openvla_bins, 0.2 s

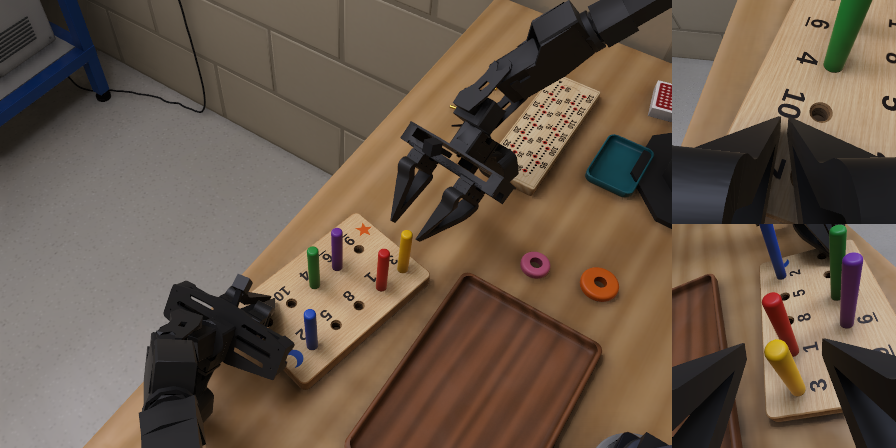R 91 -1 827, -55 83 13, -62 -51 60, 42. L -85 100 845, 37 -15 92, 86 43 -28, 4. Camera 771, -1 -59 -81

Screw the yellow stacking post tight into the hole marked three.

126 126 122 186 76 116 163 128 128 128 128 128 128 16
